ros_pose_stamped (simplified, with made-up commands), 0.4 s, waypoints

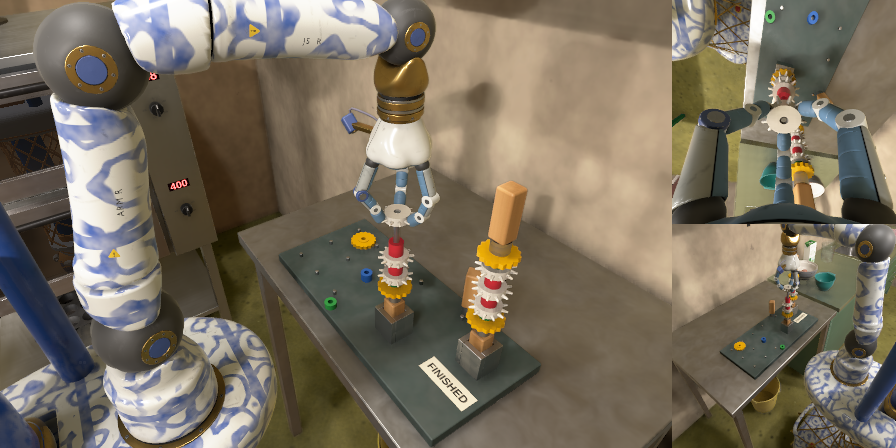R 442 -57 286, 1 0 -100, 96 -26 0, 39, tips 0 -27 146, 24 14 146, -24 14 146. Base. Camera 94 -488 661, 40 71 -58, 85 -52 -5
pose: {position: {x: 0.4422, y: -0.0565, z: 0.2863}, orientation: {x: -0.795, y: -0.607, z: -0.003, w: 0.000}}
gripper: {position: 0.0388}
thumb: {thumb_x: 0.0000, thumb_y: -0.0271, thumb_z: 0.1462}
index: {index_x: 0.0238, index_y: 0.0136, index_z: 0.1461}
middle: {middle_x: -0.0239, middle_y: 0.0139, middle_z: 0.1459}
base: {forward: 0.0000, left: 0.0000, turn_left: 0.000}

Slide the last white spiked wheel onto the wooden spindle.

pose: {position: {x: 0.4426, y: -0.0562, z: 0.2762}, orientation: {x: -0.797, y: -0.604, z: -0.005, w: 0.003}}
gripper: {position: 0.0240}
thumb: {thumb_x: 0.0000, thumb_y: -0.0160, thumb_z: 0.1422}
index: {index_x: 0.0103, index_y: 0.0056, index_z: 0.1402}
middle: {middle_x: -0.0104, middle_y: 0.0058, middle_z: 0.1400}
base: {forward: 0.0002, left: 0.0002, turn_left: 0.000}
